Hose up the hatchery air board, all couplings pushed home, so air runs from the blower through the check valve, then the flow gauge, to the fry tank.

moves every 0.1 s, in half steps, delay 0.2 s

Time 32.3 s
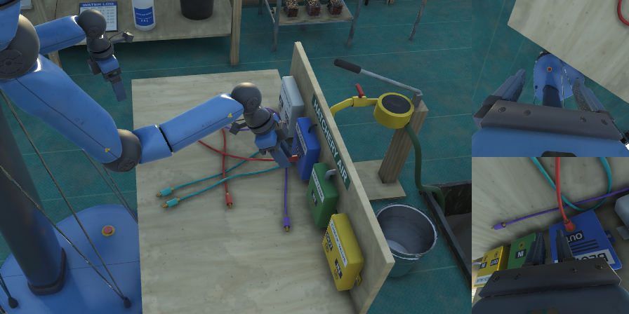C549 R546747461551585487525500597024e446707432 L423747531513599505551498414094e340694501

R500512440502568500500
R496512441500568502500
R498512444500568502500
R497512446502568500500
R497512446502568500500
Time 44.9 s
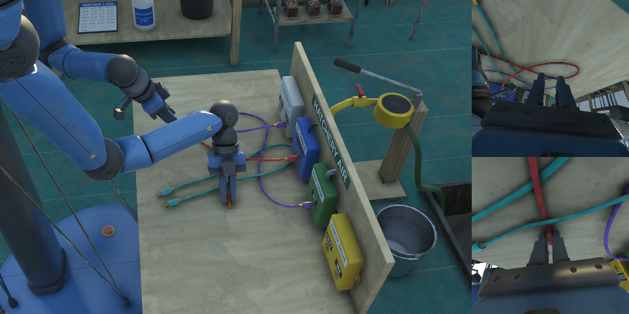C549 R508766444508589454599500517013e435711429 L469741493546586519461500592025e383714531

R502488500
R503472497500496500500
R516454477500484502500
R532448454499470504500
R548464434499454504500
R557486419497442503500
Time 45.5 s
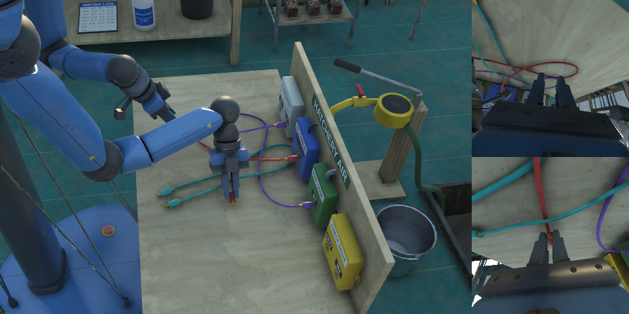C549 R511759441511589455597501526013e435711428 L469741493546586519461500592025e383714531

R561496414497440503500
R563498415495438503500
R562498417495438503500
R562498417495438503500
R562496417496438501500
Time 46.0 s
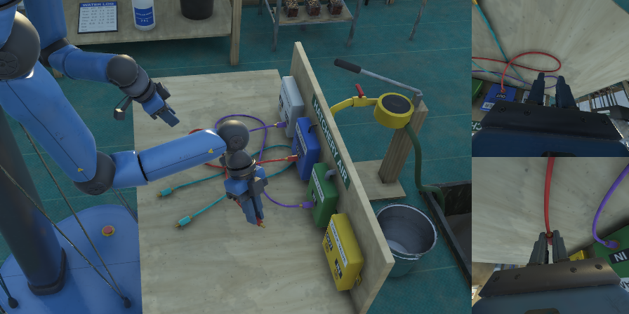C549 R525756421527589463574505567013e432712420 L469741493546586519461500592025e383714531

R560496416496438501500
R560498416494438500500
R560498418494440500500
R553498429494446500500
R545498443496456499500
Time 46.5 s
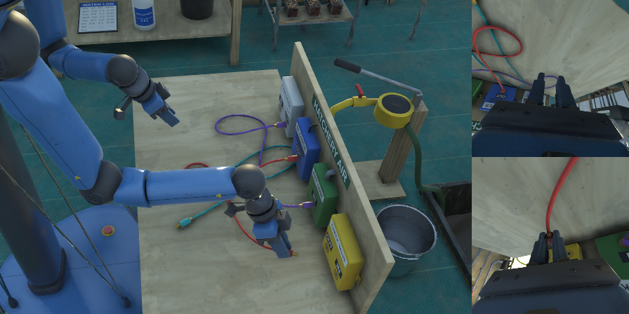C549 R543755395543588482518511598013e437711413 L469741493546586519461500592025e383714531

R541498459496468499500
R537500474496476499500
R532502489498486500500
R527504499
R516502500
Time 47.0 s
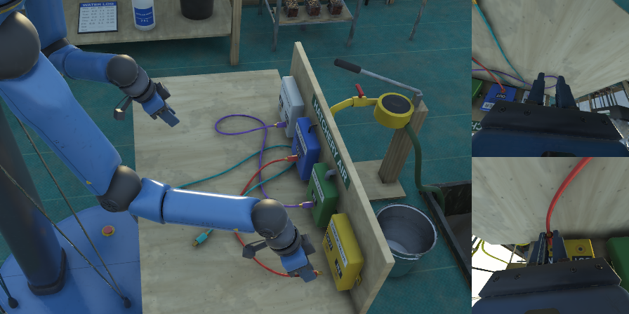C549 R555755383548588495485514598013e449707406 L469741493546586519461500592025e383714531

hold
hold
hold
hold
hold
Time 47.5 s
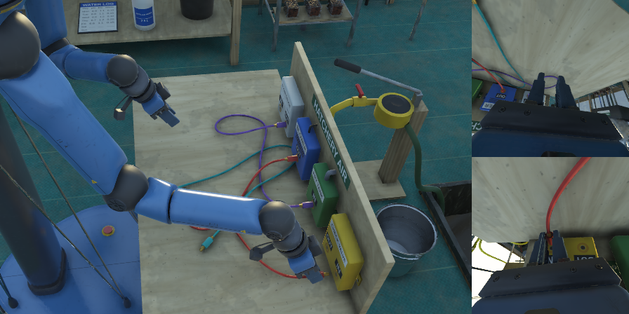C549 R558756383548588495485514598013e452705405 L469741493546586519461500592025e383714531

hold
R507498498500498500500
R514496493
R516496496
R513498499
R514500503
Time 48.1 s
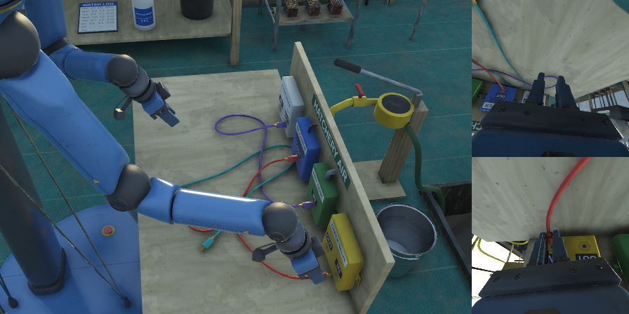C549 R560755382548588495484514598013e454704404 L469741493546586519461500592025e383714531

R516498504
R524496504500500498500
R530496505501498496500
R537494507502498492500
R544492507500498490500
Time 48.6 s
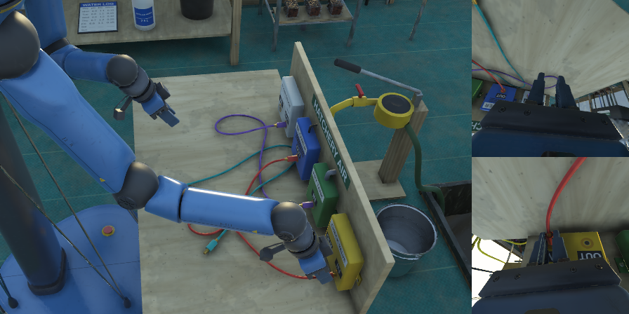C549 R564755383547588495484514598014e458701404 L469740493546586519461500592025e383714531

R542492506
hold
hold
hold
hold
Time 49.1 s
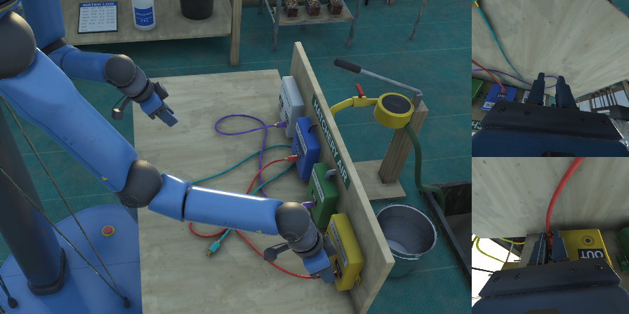C549 R566755383548588496484514598014e461699403 L468740493547586519461500592025e383714531

hold
R520496503501500494500
R506498501500500498500
R500498502500498500500
R495498503
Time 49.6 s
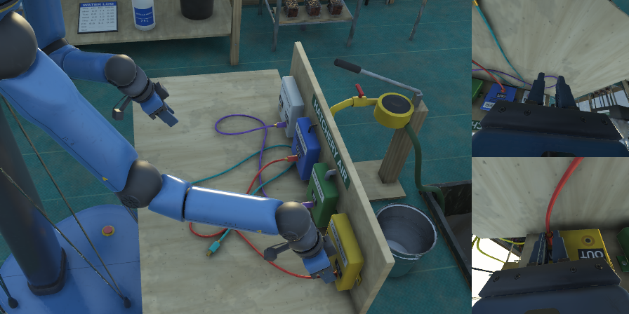C549 R566755383547588496484513598014e461700403 L468740493547586520461500592025e383714531

R495498503
hold
hold
hold
hold
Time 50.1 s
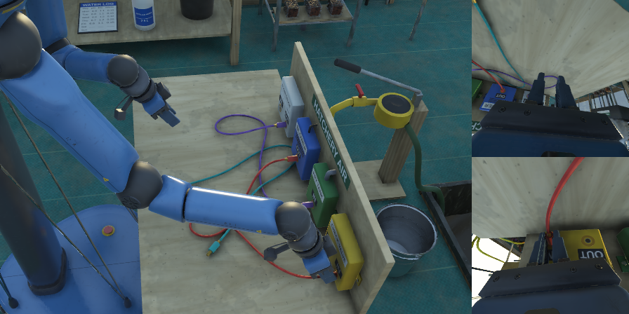C549 R566755383548588496484514598014e460701404 L469741493546586520461500592025e384714531

R497498503
R500498502500500500511
R500498502
hold
hold
R498498501
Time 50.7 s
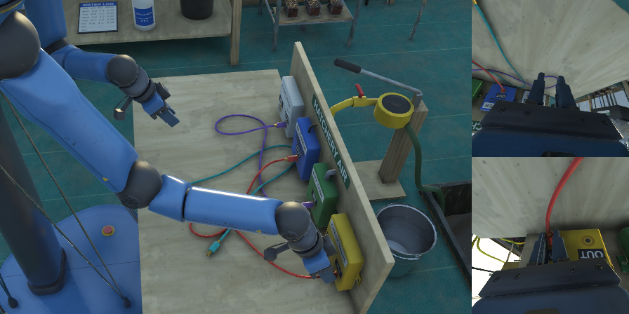C549 R566755383548588496484514598015e460700404 L469741493546586519461500592025e383714531

R492488500
R481474501500502500500
R463456507502514500500
R447450514503530503500
R438472517505550505500
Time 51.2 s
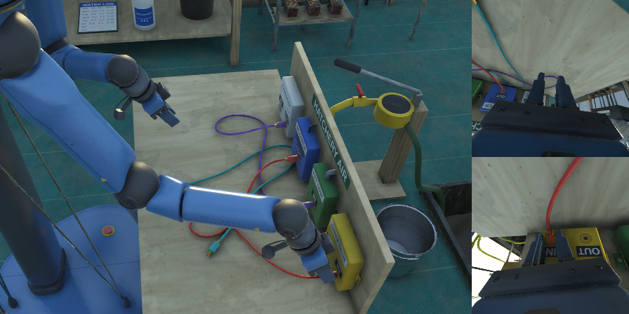C549 R564752383548588495485514598025e458702404 L469741493546586519461500592025e383714531

R439498522507564504500
R441510522509570504500
R443512523510572502500
R440512524510572500500
R440510526510570500500
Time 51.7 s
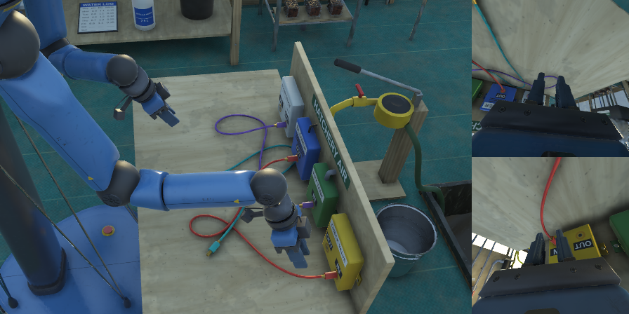C549 R548747388539590480531508595025e447708410 L469741493546586519461500592025e383714531

R440510526510570500500
R440510526509570498500
R440510526509570496500
R440510526510570494500
R439512528508572494500
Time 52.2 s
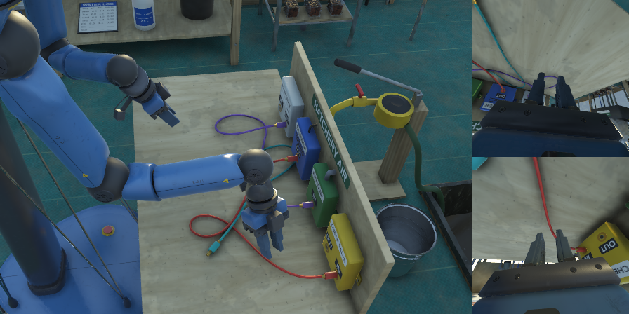C549 R531750395521592467584501555025e441710415 L469741493546586519461500592025e383714531

R439510528506570493500
R439510528506570493500
R441510529506570493500
R443510529504566493500
R449508524502560492500
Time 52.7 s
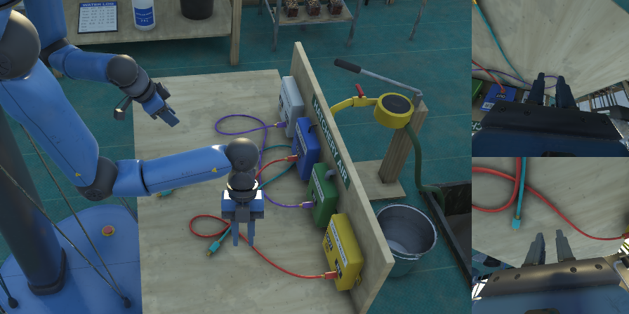C549 R515753403504594466599492491025e434712416 L469741493546586519461500592025e383714531

R463506517501546494500
R478504513501530496500
R488502505500514498500
hold
R500500500
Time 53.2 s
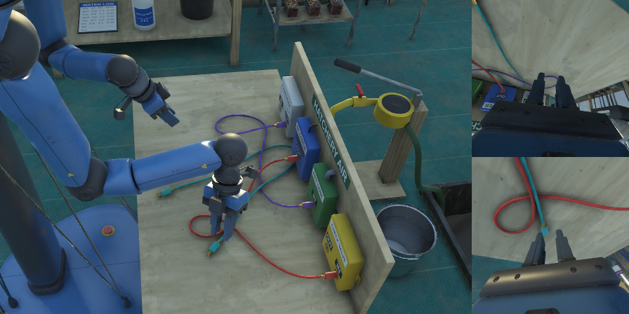C549 R503755409494595468583487446025e429713417 L469741493546586519461500592025e383714531

hold
hold
R498504500499502504500
R495512497498502510500
R491522494497504514500
R490532491498504518500
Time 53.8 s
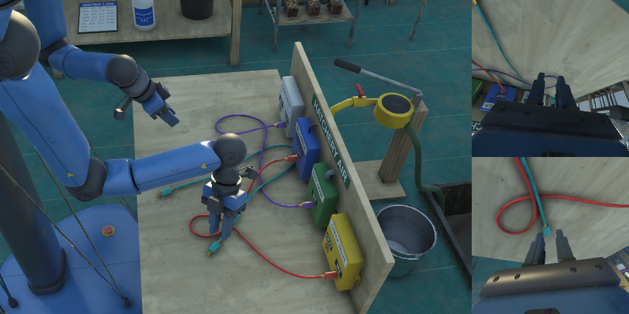C549 R502755409492594468582488444025e429713417 L469741493546586519461500592025e383714531

R490536491498504518500
R491536496498504516500
R496528499498504510500
R500516500499502504500
hold
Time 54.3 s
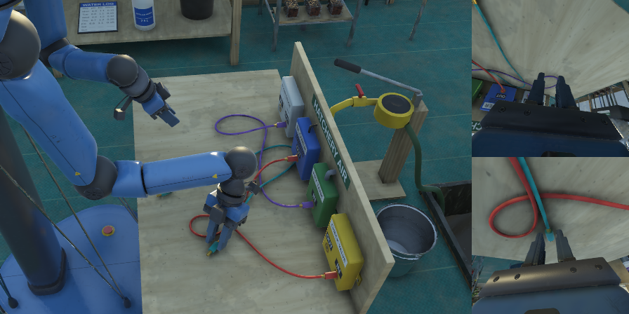C549 R500764407476591466581499441025e434712417 L469741493546586519461500592025e383714531

R500502500
R500500500500500500475
hold
hold
hold
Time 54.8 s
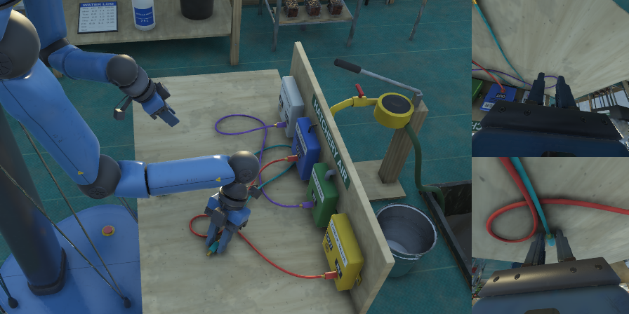C549 R500766407474590466580500440025e435712418 L469741493546586519461500592025e383714531

hold
hold
R498500500
hold
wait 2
R502486500500496494500
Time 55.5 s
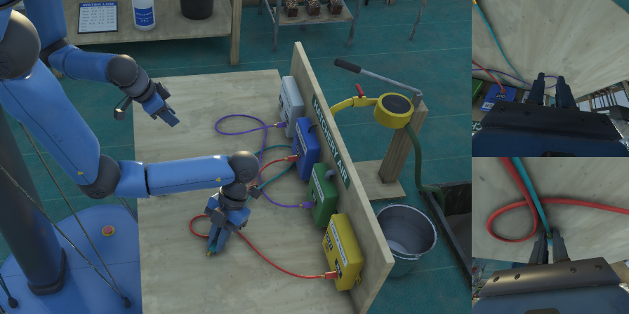C549 R500766407475590466580500440014e435712418 L469741493546586519461500592025e383714531

R506468500501492486500
R517456496502474484500
R532452494502456484500
R541468492502444492500
R548488489500438500500
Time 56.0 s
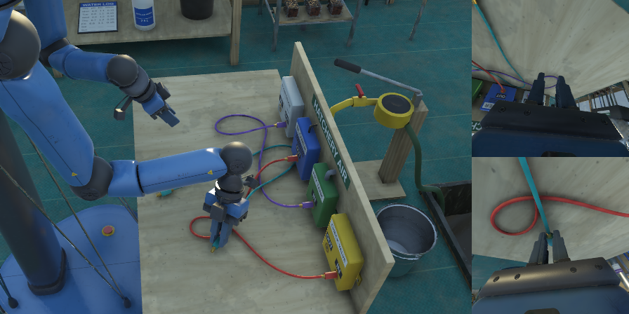C549 R502759407488593464588493452014e431713417 L469741493546586519461500592025e383714531

R550498488498436501500
R550498490498436501500
R549498492498434501500
R549496494497434503500
R547496493498434501500
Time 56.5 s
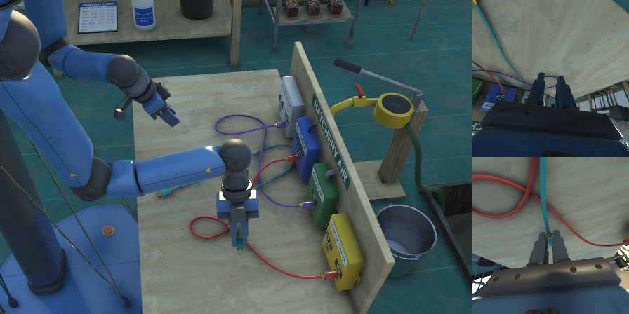C549 R516756404511593464599492509014e431713417 L469741493546586519461500592025e383714531

R548498491496436501500
R547498493496436501500
R547498493496434501500
R547498495496434499500
R547496495496434499500
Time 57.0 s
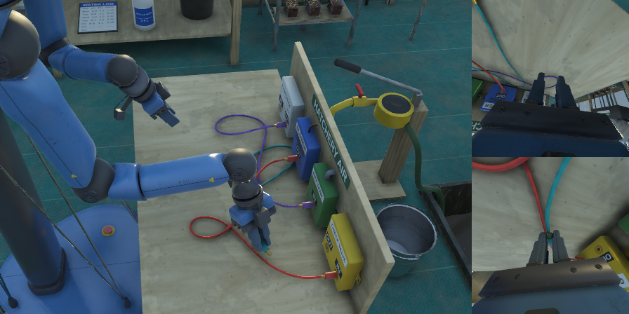C549 R528755402527592472579495561014e433712415 L469741493546586519461500592025e383714531

R547496495496436499500
R544498497496436499500
R544496497496434499500
R544498497496436499500
R546498497497446497500
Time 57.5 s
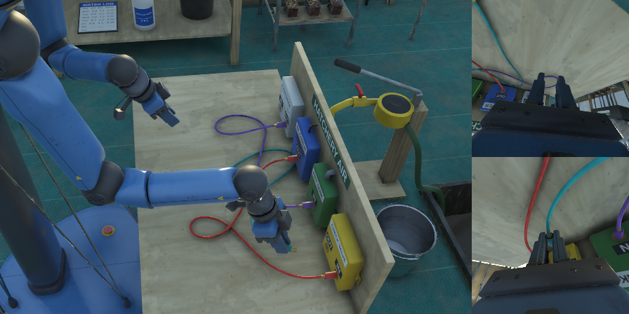C549 R542755401540591492523498597014e438711413 L469741493546586519461500592025e383714531

R543500500499458498500
R538502503499476498500
R530504503498490500500
R517502504
hold
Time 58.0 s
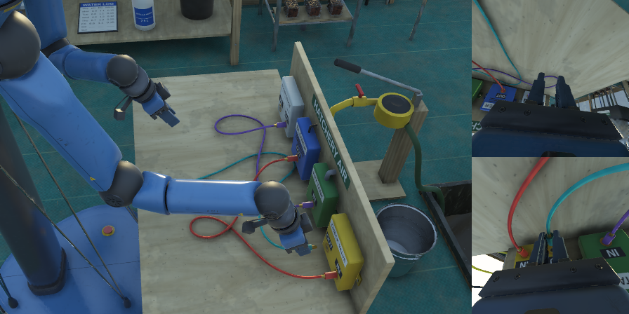C549 R553755401542590506485500599014e449707409 L469741493546586519461500592025e383714531

hold
hold
hold
hold
R506500493
R511500490
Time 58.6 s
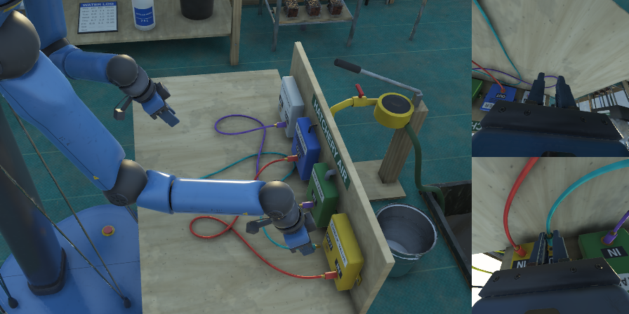C549 R555756401542591506484500599014e451706409 L469741493546586519461500592025e383714531

R514498493
R513498499
R514498501500498498500
R518498502
R522498503500500498500
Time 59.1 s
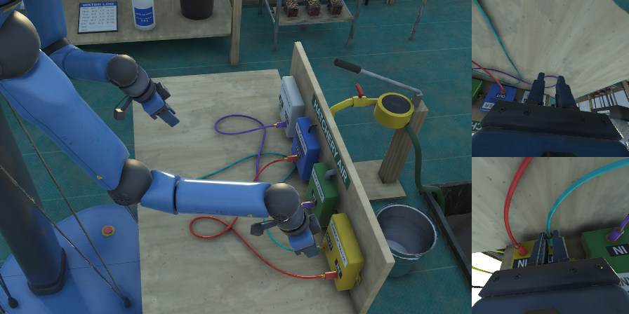C549 R557756400542591506484500599014e454704408 L469741493546586519461500592025e383714531

R528498505501500496500
R538496505501500494500
R542494506500500492500
R540494504
R536494503500502490500
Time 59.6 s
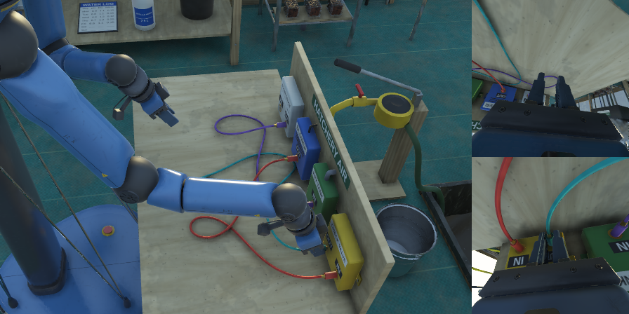C549 R561756401542590508483499599014e458701408 L468740493547586519461500592025e383714531

hold
hold
hold
R518496500499500496500
R506498500500500500500
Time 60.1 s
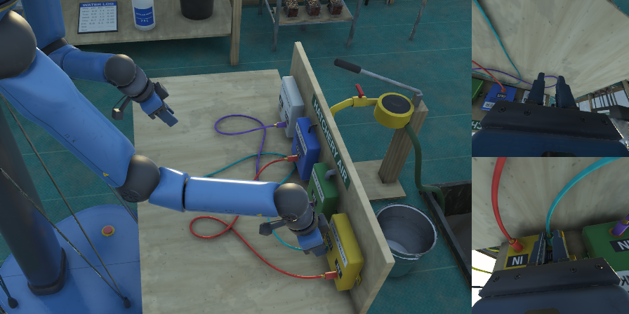C549 R562756401543590507484499599014e459701408 L468740493547586519461500592025e383714531

R500498500
R496498501
R496498501
R496498501
hold
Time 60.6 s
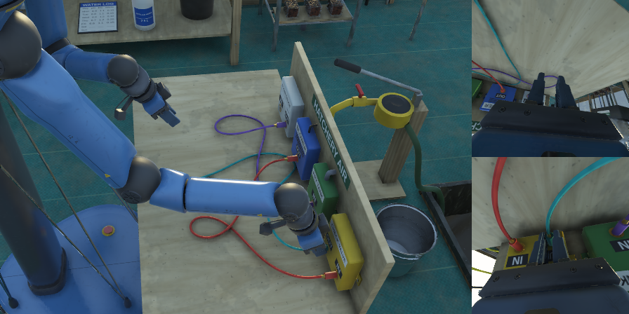C549 R562756401542590507484499599014e458702408 L469741493546586519461500592025e384714531

hold
R498498501500500500511 L500500494500510500500
R500498500 L501502486500524500500
R500498500 L504506476500544502500
L504510466500560502500
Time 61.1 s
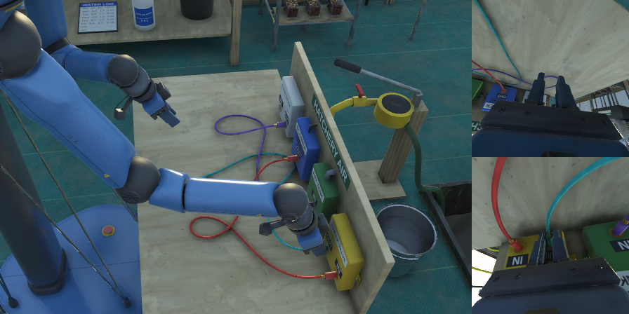C549 R562756401543590507484500599014e458702408 L469741493547587518464500593025e383714531

L504512458500570500500
L505512456502574500500
L502512457501576502500
R498498500 L502510457500576502500
R494488499 L502510459500574500500
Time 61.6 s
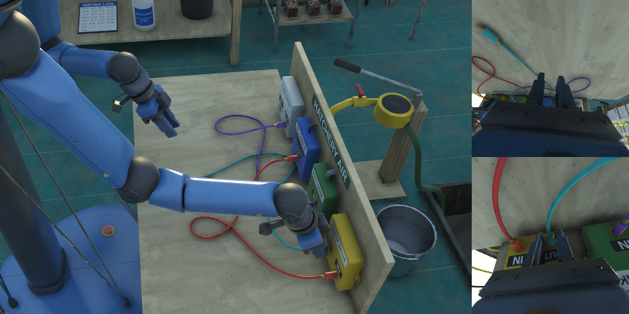C549 R562755401543590507484500599025e458702408 L470744483548587491519499598025e379713533

R486476499 L500512459502574500500
R470456495 L498512458502576500500
R455444491 L498512460500576500500
R439450489 L497512464500576500500
R433462489 L495510464502576499500
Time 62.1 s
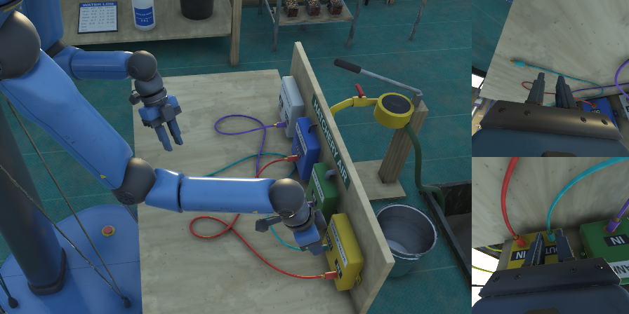C549 R560752400543590507484500599025e455704408 L471747473533588465574499567025e383714527

R444476492 L497510464502576499500
R464488495 L496512466502576500500
R484496496 L498512467500576500500
R496500499 L498512468500576498500
L497512470500574498500
